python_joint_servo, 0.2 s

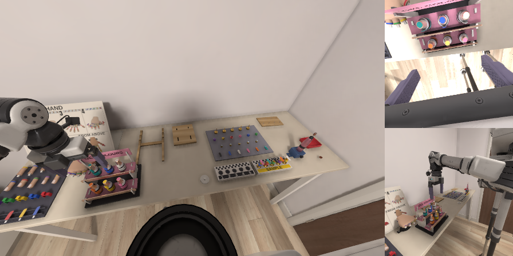R joints -108 99 71 118 73 102 161, 511 297 243, 0 0 -100, 10 -100 0, 110. Torso joints 635. Base. Head -10 45. Camera 250 -14 629, 70 -12 -71, -17 -98 0
arm.servo_j([-1.883, 1.720, 1.242, 2.066, 1.276, 1.782, 2.804])
arm.gripper.move(0.110)
torso.move(0.635)
base.move(0.000, 0.000, 0.000)
head.move(-0.175, 0.784)

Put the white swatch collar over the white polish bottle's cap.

finish()
